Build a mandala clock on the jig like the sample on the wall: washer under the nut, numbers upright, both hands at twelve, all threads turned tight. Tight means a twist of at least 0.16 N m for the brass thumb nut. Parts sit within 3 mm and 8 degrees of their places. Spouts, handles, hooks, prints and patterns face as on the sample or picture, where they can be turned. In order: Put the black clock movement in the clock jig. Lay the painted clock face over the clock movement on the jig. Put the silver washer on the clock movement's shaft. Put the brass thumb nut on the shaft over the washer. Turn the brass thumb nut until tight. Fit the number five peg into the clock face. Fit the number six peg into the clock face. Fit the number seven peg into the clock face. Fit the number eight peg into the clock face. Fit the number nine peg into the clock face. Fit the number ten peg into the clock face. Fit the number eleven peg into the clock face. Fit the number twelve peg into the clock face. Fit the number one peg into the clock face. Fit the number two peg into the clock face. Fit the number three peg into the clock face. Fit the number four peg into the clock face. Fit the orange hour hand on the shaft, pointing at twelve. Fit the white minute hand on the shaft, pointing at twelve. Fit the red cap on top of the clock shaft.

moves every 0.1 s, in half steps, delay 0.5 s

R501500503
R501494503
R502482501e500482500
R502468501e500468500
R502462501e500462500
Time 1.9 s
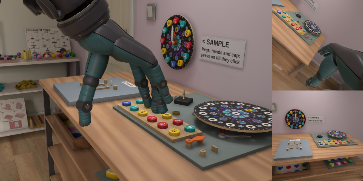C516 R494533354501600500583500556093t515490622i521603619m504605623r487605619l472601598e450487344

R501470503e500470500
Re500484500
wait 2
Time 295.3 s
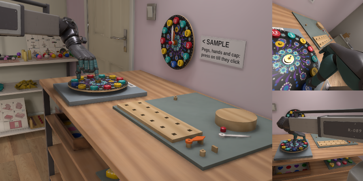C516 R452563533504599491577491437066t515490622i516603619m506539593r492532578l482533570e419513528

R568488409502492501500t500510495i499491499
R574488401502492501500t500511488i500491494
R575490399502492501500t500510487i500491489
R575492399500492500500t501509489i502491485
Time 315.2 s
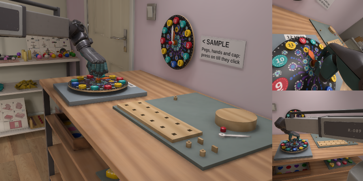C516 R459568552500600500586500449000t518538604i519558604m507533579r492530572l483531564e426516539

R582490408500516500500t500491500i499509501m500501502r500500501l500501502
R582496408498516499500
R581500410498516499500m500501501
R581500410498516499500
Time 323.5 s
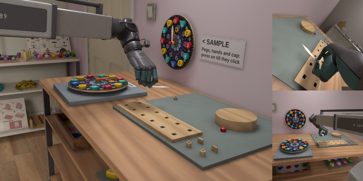C516 R508563497503600497556496417000t518536604i519561605m507532570r492529565l483531557e473512499

R420496592501490503500
R421498590502488501500
R423500591502488501500
R424502588502490501500
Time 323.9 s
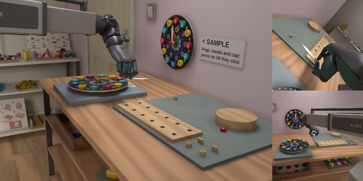C516 R488561519503600497564495423000t518536604i519561605m507532570r492529565l483531557e453510518

R436506575501492503500
R450508557501492503500
R473510532
R490508513
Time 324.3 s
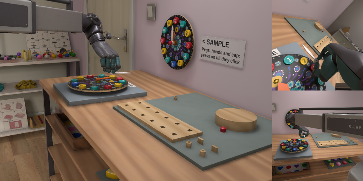C516 R473560536503600497569496428000t518536604i519561605m507532570r492529565l483531557e441510530

R499504502
hold
hold
hold
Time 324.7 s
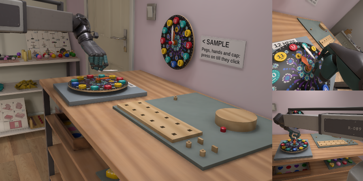C516 R460561551503600497573496432000t518536604i519561605m507532570r492529565l483531557e428511544

hold
R503500499
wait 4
R503500497
hold
hold
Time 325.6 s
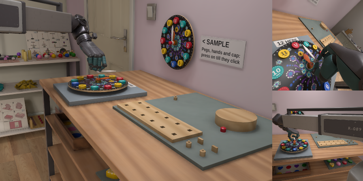C516 R459562552502600498573497432000t518536604i519561605m507532570r492529565l483531557e427511545

hold
R502502501498500495500
R500506500496500490500
R497512501495502487500
R496516500495502485500
R497518501496500490500
R500516500498500495500
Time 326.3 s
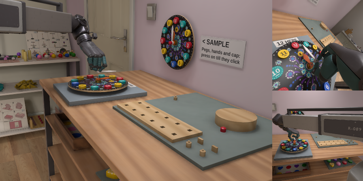C516 R459562551502600498573497432000t518536604i519561605m507532570r492529565l483531557e427512545

R503514499
R503512499
R503510499
R503508499
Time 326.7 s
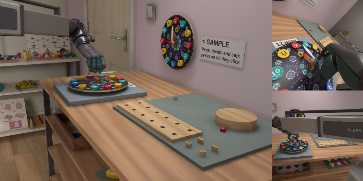C516 R459565552511599494572488432000t518536604i519561605m507532570r492529565l483531557e423516547

R503508499
hold
hold
hold
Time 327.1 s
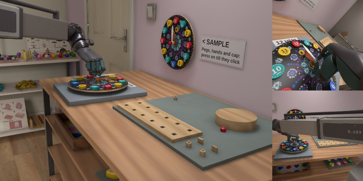C516 R458568552514599493572485432000t518536604i519561605m507532570r492529565l483531557e422520547

hold
hold
hold
R503498499
